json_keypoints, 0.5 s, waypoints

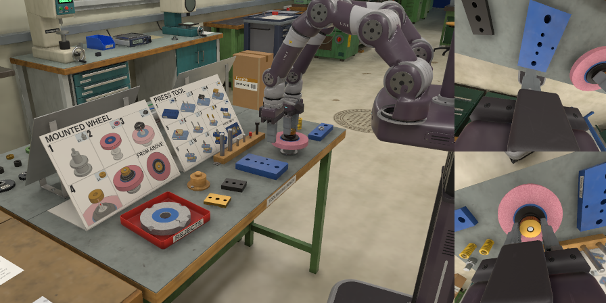R 466 -114 101, 0 0 -100, 23 97 0, 43. L 474 94 140, 0 0 -100, -5 -100 0, 0. Base. Camera 41 1392 711, 39 -82 -42, -91 -42 0
{"right": {"points": [466.4, -114.5, 221.3, 458.6, -144.8, 101.2, 473.3, -83.3, 101.4]}, "left": {"points": [473.7, 94.0, 260.4, 473.2, 84.2, 140.4, 474.1, 104.2, 140.4]}, "base": [0.0, 0.0, 0.000]}

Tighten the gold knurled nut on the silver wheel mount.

{"right": {"points": [465.1, -115.3, 221.2, 439.1, -118.9, 101.2, 491.4, -110.3, 101.3]}, "left": {"points": [473.8, 93.8, 260.3, 473.3, 84.0, 140.3, 474.2, 104.2, 140.4]}, "base": [0.0, -0.1, 0.000]}
